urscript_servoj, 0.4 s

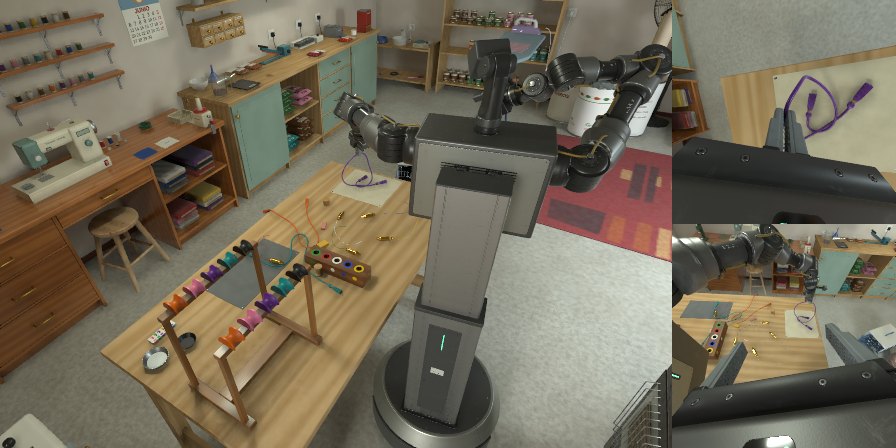R joints 119 24 -73 142 -48 -11 -51, 328 60 567, 20 84 -50, 96 -7 27, 110. L joints 89 46 -123 53 -44 5 -106, 659 592 154, 33 17 -93, -47 -82 -32, 4. Torso joints 852. Base. Camera -1040 -24 1112, 72 32 -61, 38 -93 -5
servoj([2.0731, 0.4232, -1.2720, 2.4855, -0.8333, -0.1931, -0.8864]) # right
rq_move(0) # right
servoj([1.5459, 0.8024, -2.1502, 0.9196, -0.7728, 0.0793, -1.8517]) # left
rq_move(245) # left
set_torso([0.852])
set_base([0.000, 0.000, 0.0000])

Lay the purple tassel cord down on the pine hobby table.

servoj([2.0740, 0.4218, -1.2718, 2.4859, -0.8333, -0.1937, -0.8848]) # right
servoj([1.4715, 0.7321, -2.1700, 0.9389, -0.7023, 0.0354, -1.9067]) # left
rq_move(255) # left
set_base([0.000, 0.000, -0.0002])
